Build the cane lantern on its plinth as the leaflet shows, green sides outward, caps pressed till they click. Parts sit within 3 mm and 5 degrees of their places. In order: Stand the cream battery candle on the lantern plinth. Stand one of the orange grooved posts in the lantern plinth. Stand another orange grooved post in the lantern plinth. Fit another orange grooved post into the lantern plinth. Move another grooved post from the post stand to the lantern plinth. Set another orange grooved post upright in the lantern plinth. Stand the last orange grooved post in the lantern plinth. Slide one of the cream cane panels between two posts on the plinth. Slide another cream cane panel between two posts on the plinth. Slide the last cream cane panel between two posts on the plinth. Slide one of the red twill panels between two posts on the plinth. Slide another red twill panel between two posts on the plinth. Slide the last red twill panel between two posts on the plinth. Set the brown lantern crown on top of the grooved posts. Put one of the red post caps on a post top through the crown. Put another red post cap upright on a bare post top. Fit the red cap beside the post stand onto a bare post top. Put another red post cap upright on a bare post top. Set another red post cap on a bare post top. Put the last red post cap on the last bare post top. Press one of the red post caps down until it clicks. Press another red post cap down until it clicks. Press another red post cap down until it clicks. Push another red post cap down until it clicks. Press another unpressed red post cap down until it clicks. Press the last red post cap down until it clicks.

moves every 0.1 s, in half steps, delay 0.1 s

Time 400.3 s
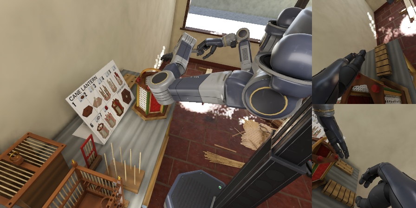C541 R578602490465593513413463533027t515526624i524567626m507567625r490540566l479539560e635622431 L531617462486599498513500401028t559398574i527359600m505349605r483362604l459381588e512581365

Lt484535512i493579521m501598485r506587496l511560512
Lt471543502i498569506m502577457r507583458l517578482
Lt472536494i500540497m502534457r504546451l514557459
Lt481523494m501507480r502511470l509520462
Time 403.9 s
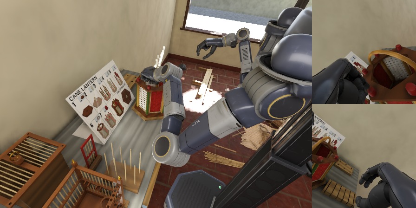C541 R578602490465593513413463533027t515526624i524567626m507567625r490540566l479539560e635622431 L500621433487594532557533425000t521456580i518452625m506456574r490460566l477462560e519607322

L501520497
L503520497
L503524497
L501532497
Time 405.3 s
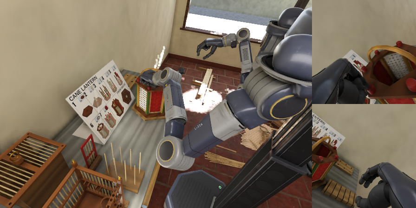C541 R578602490465593513413463533027t515526624i524567626m507567625r490540566l479539560e635622431 L499624434487594532558533426000t521456580i517454624m506456574r490460566l477462560e520609322

L455468552500480500500i500501500e460462569
L445478565501470502500i500498501e471462586
L446492567501466502500i500497501e484466589
L460504550501476502500
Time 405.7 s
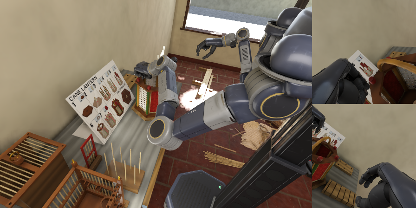C541 R578602490465593513413463533027t515526624i524567626m507567625r490540566l479539560e635622431 L487620447481594528572533439000t521456580i518453624m506456574r490460566l477462560e513601339

L475512528500488500500
L487516510
L498518501
L503520497
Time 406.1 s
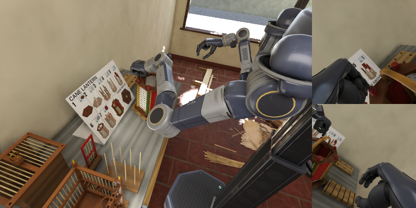C541 R578602490465593513413463533027t515526624i524567626m507567625r490540566l479539560e635622431 L483623451480594527575532442000t521456580i518454624m506456574r490460566l477462560e514599344

L503520497
L501524497
L500530496i499498501
L500530496497498499500i499499500
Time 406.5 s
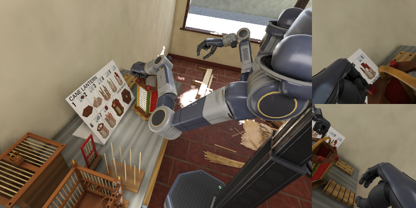C541 R578601490465593513413463533027t515526624i524567626m507567625r490540566l479539560e635622431 L484625451479593528574535443000t521456580i518452625m506456574r490460566l477462560e515601343

Li499499500
hold
Li500502499
hold
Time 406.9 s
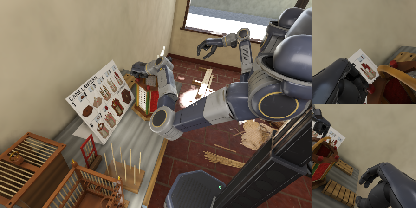C541 R578602490465593513413463533027t515526624i524567626m507567625r490540566l479539560e635622431 L484624451478593529574535443000t521455580i517449625m506456574r490460566l477462560e515601343

Li500503499
Li500504499
hold
L498526496
L498510496
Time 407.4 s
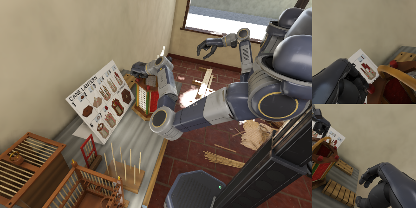C541 R578602490465593513413463533027t515526624i524567626m507567625r490540566l479539560e635622431 L484624451478593529574535443000t521455580i517450625m506456574r490460566l477462560e515601343

L499486498i500504499
L503456507497500497500i500504499e482472519
L509426520498500496500i500501500e475454534
L516414539495500493500i500499500
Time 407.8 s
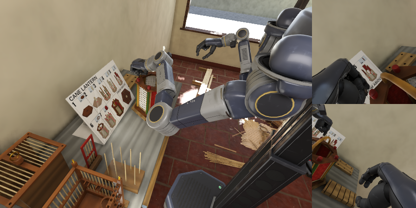C541 R577602490465593513413463533027t515526624i524567626m507567625r490540566l479539560e635622431 L483619453480594527575532443000t521456580i518454624m506456574r490460566l477462560e513598345

L520420557491500489500i500498501
L523472569490500487500
L522532571491500489500
L517560556494500492500
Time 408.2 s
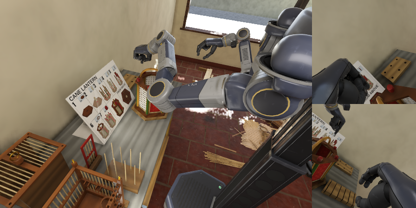C541 R578602490465593513413463533027t515526624i524567626m507567625r490540566l479539560e635622431 L488609466488597520578522441000t521456580i518453624m506456574r490460566l477462560e512586361

L511558537498500494500
L505546517499500498500
L504534505500500500500
L501526497
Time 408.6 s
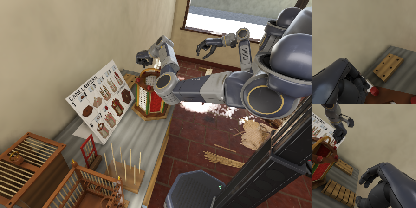C541 R578602490465593513413463533027t515526624i524567626m507567625r490540566l479539560e635622431 L490620474491598517578517440000t521456580i518453624m506456574r490460566l477462560e518584369

L501522497
L501520497
L501518497e500500500
L500524496
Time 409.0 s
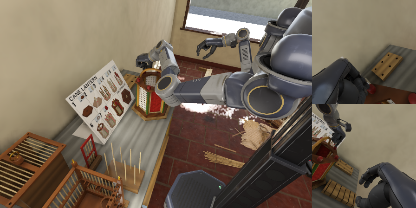C541 R578602490465593513413463533027t515526624i524567626m507567625r490540566l479539560e635622431 L490624474491598518578518440000t521456580i518453624m506456574r490460566l477462560e519586369

L499530494
hold
L501528493i499498501
hold
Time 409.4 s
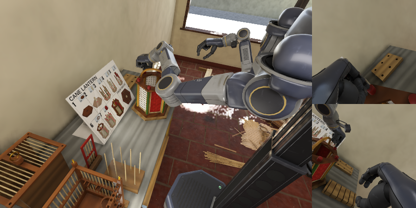C541 R578602490465593513413463533027t515526624i524567626m507567625r490540566l479539560e635622431 L490625474491598520578519440000t521456580i518453624m506456574r490460566l477462560e519586369

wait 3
Li499500500
L501530493
L501536493
hold
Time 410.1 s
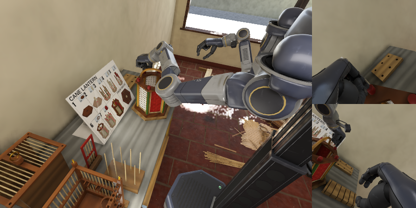C541 R578602490465593513413463533027t515526624i524567626m507567625r490540566l479539560e635622431 L490625474490598520578520440000t521455580i517453624m506456574r490460566l477462560e519586369

L502536490
Li499499500
hold
Li499498501
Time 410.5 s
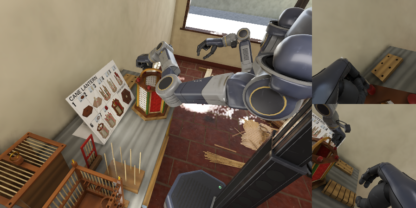C541 R578602490465593513413463533027t515526624i524567626m507567625r490540566l479539560e635622431 L490625474490597520578520440000t521456580i517454624m506456574r490460566l477462560e519586369

hold
L501536491
hold
hold
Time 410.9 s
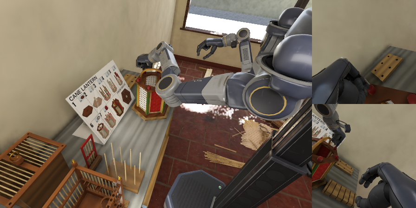C541 R578601490465593513413463533027t515526624i524567626m507567625r490540566l479539560e635622431 L490625474490597520578520441000t521455580i517452625m506456574r490460566l477462560e519586369

L501516493
L503494492494500496500i499500500
L516468497497504499500i500501500
L536446502502508504500
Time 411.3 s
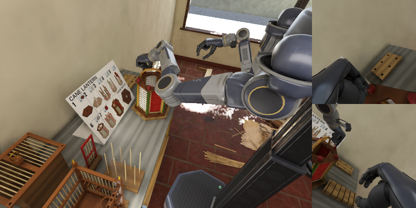C541 R577602490465593513413463533027t515526624i524567626m507567625r490540566l479539560e635622431 L491622474492598518577518439000t521455580i517452625m506456574r490460566l477462560e518585369

L569452508509520511500
L589474510515532515500e498520481
L585502510514530512500e503524481
L565522509510522509500
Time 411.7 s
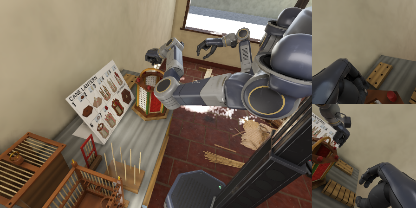C541 R578601490465593513413463533027t515526624i524567626m507567625r490540566l479539560e635622431 L508616477487595528563530428000t521455580i517452625m506456574r490460566l477462560e518589366

L542532506506514504500
L520528502503506501500
L508522499
L505520496
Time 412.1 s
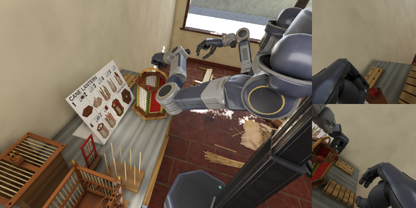C541 R578602490465593513413463533027t515526624i524567626m507567625r490540566l479539560e635622431 L513622479487594531558533425000t521455580i517452625m506456574r490460566l477462560e520592365

L501520497
L501520497
L500524496
L500530496
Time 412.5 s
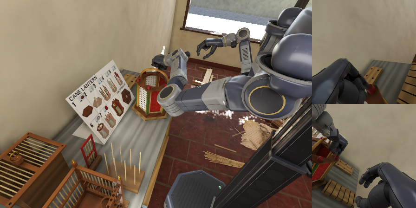C541 R578601490465593513413463533027t515526624i524567626m507567625r490540566l479539560e635622431 L514624479487594533557534426000t521455580i517451625m506456574r490460566l477462560e521593365

L498530496
hold
Li500503499
hold
hold
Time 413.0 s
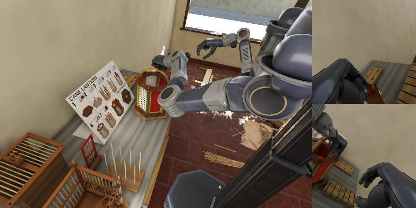C541 R578602490465593513413463533027t515526624i524567626m507567625r490540566l479539560e635622431 L514625479487593534557535426000t521455580i517451625m506456574r490460566l477462560e522594365

Li501504499
L498516494
L499496494
L507478486495506498500e484490494
L521466472495520498500
